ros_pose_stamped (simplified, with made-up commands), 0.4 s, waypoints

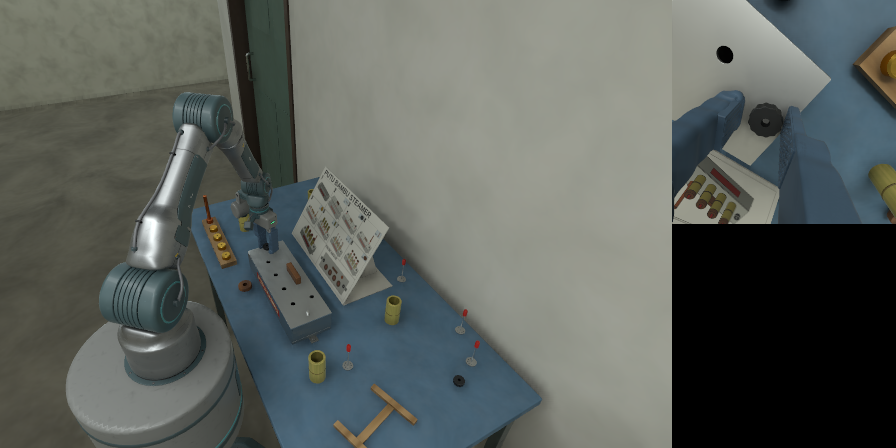R 403 417 88, 1 0 -100, -38 92 0, 39. Base. Camera 87 -681 1009, 38 70 -60, 88 -47 1
pose: {position: {x: 0.4027, y: 0.4171, z: 0.0884}, orientation: {x: -0.195, y: 0.981, z: 0.001, w: 0.004}}
gripper: {position: 0.0386}
base: {forward: 0.0000, left: 0.0000, turn_left: 0.000}

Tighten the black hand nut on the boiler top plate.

pose: {position: {x: 0.3930, y: 0.4057, z: 0.0879}, orientation: {x: -0.592, y: 0.806, z: 0.002, w: 0.003}}
